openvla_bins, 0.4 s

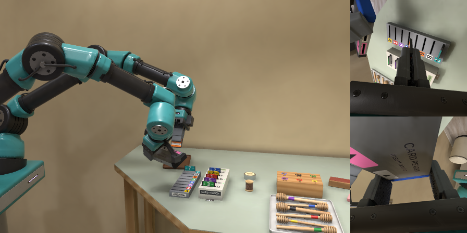R -69 115 1194, -14 56 82, -67 55 -49, 61. L 8 85 1284, -18 93 -31, 31 35 88, 2. Camera 1298, -2 -98 -20

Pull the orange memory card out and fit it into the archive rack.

164 135 82 116 174 163 140 145 152 115 181 121 107 0
